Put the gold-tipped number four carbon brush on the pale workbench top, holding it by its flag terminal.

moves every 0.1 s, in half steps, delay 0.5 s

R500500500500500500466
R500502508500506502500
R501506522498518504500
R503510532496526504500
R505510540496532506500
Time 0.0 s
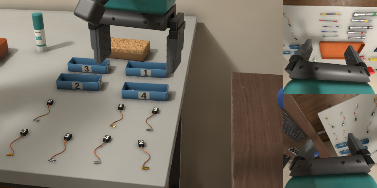C529 R497563387500600499406500534094 L381546416500600500406500534094

R505512544498534506500
R503512544498534506500
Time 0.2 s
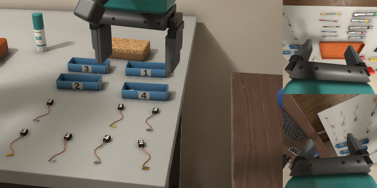C529 R497563387500600499406500535086 L381546416500600500406500534094

R503512544496536506500
R503512544496536506500
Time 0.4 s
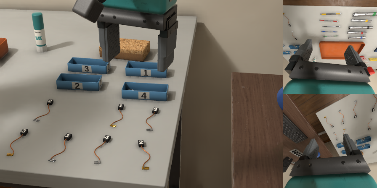C529 R497564390498600498409499542068 L381546416500600500406500534094

R503514546498534506500
R505514546498534506500
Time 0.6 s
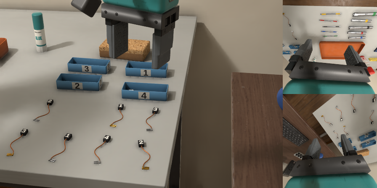C529 R498565395496600497415498553060 L381546416500600500406500534094

R505516544498534506500
R503516544496534506500
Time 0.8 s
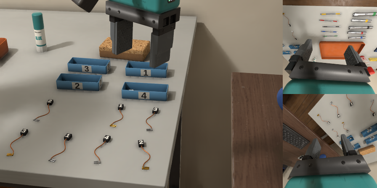C529 R498566400493600497423497564060 L381546416500600500406500534094

R503518546496536506500
R505518544498536506500
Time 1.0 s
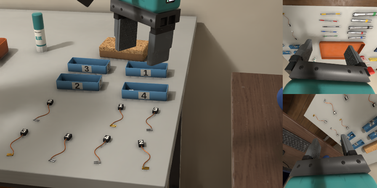C529 R499567405490599497433496574060 L381546416500600500406500534094

R505520546498534506500
R503522546498534508500
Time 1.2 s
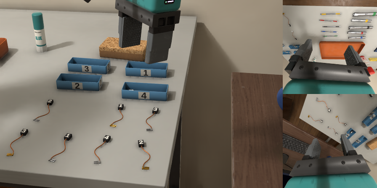C529 R499569410488599497443496582060 L381546416500600500406500534094

R503524546498536508500
R505526544498536506500
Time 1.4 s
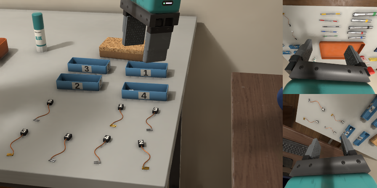C529 R499571415485599497454496589060 L381546416500600500406500534094

R505530544496534506500
R505534540496530506500
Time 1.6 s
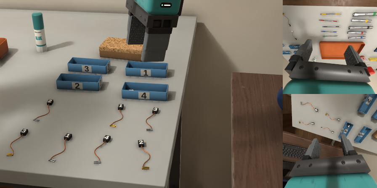C529 R500573419483598498467496594060 L381546416500600500406500534094

R503540534498526504500
R501544530500522504500
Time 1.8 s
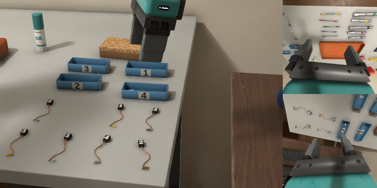C529 R500575425480598499480496598060 L381546416500600500406500534094

R501544522500518502500
R502538514500510502500
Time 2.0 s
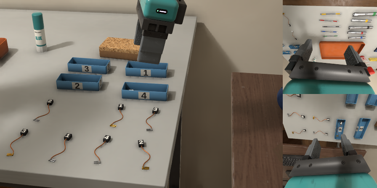C529 R501578430477597501494498600060 L381546416500600500406500534094

R500524508500506500500
R500512502500502500500
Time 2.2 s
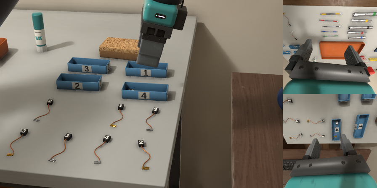C529 R501582434476597502505499600060 L381546416500600500406500534094

hold
hold
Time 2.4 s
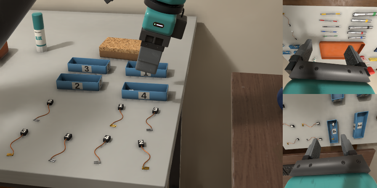C529 R501587437475597504513500599060 L381546416500600500406500534094

R500500500500500500460
R502502502500500500460
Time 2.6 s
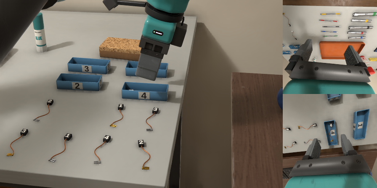C529 R501591438474597504516500599060 L381546416500600500406500534094

R502506502500500500460
R502508502500500500460
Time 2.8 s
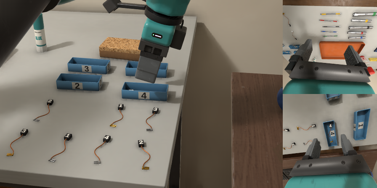C529 R501592438474597504517500599060 L381546416500600500406500534094

R502510502500498500467
R502512502
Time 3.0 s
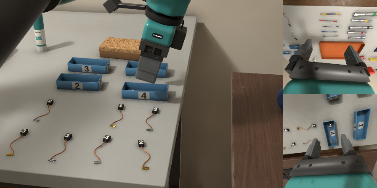C529 R501592438474597504517500599060 L381546416500600500406500534094

R502512500
R502514500
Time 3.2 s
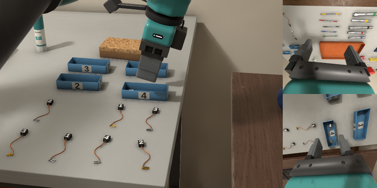C529 R502592438474597504517500599046 L381546416500600500406500534094

R502514502
R502516502
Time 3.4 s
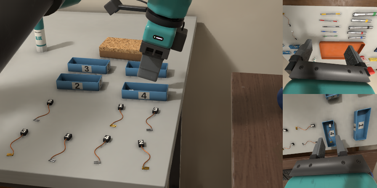C529 R502593439474597504516500599028 L381546416500600500406500534094

R500514500
R500516500
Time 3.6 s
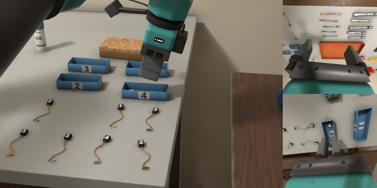C529 R502594439474597504516500599010 L381546416500600500406500534094

R500520500
R500522500
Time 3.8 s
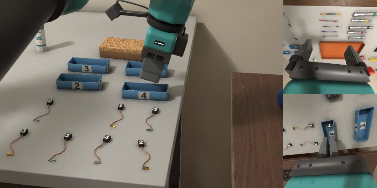C529 R502596439474597504516500599006 L381546416500600500406500534094

R498520500
R500516500
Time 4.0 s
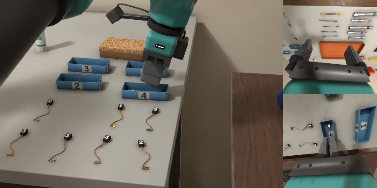C529 R502598439474597504516500599006 L381546416500600500406500534094

R500512500
R500508500
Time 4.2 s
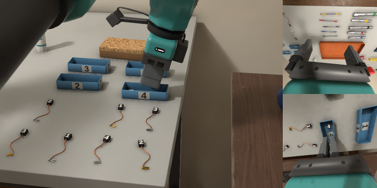C529 R502599439474597504516500599006 L381546416500600500406500534094

R500506500
hold
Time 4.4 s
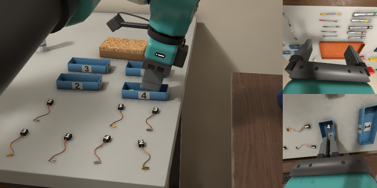C529 R502602439474597504516500599006 L381546416500600500406500534094

hold
R500504500500500500493
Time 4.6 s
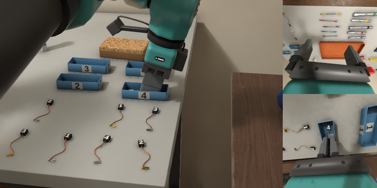C529 R502603439474597504516500599006 L381546416500600500406500534094

hold
hold
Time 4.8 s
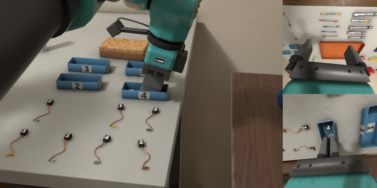C529 R502604439474597504516500599006 L381546416500600500406500534094

hold
hold
hold
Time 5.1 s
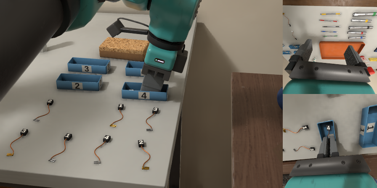C529 R502604439474597504516500599006 L381546416500600500406500534094

R500500500
R500492500
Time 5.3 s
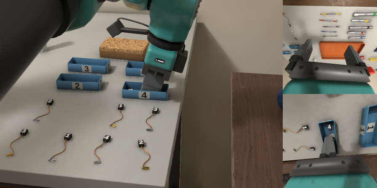C529 R502604439474597504516500599000 L381546416500600500406500534094

R500482500
R500474500
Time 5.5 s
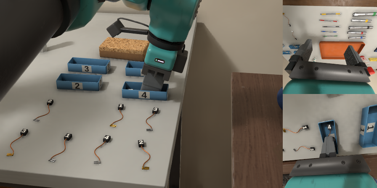C529 R502604439474597504516500599000 L381546416500600500406500534094

R504472500
R506476500
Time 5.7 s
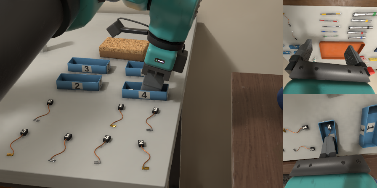C529 R502604439474597504516500599000 L381546416500600500406500534094

R510484498
R512492498
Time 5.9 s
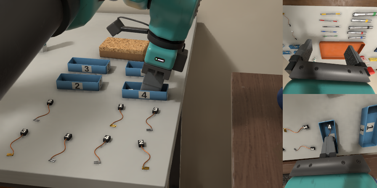C529 R502603439474597504516500599000 L381546416500600500406500534094

R512500498
R506506500
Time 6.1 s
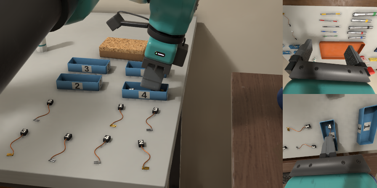C529 R502600439474597504516500599000 L381546416500600500406500534094

R502510500
R500508500
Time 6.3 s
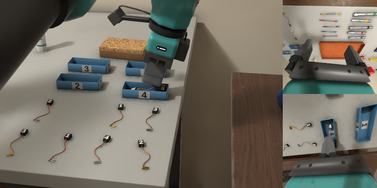C529 R503598439474597504516500599000 L381546416500600500406500534094

R500506500
hold
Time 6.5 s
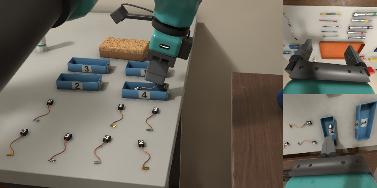C529 R505597439474597504516500599000 L381546416500600500406500534094

hold
hold
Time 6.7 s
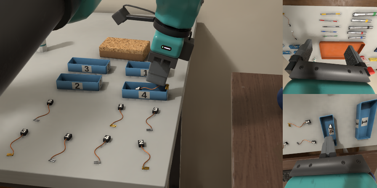C529 R505598439474597504516500599000 L381546416500600500406500534094

hold
hold
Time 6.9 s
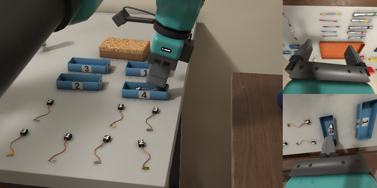C529 R505599439474597504516500599000 L381546416500600500406500534094

hold
R500500500500500500520
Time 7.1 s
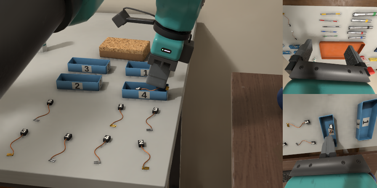C529 R505599439474597504516500599000 L381546416500600500406500534094

hold
hold
hold
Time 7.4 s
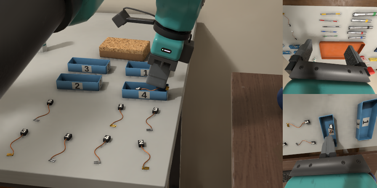C529 R505599439474597504516500599000 L381546416500600500406500534094

hold
hold
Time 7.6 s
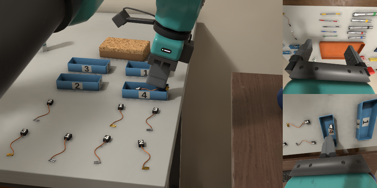C529 R505599439474597504516500599000 L381546416500600500406500534094

R502500498
R508498494500500504500
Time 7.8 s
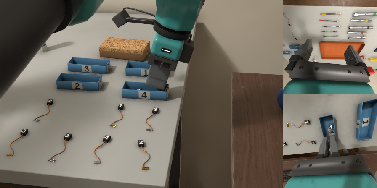C529 R505599439474597504516500599012 L381546416500600500406500534094

R512498492502500510500
R512500492502500512500
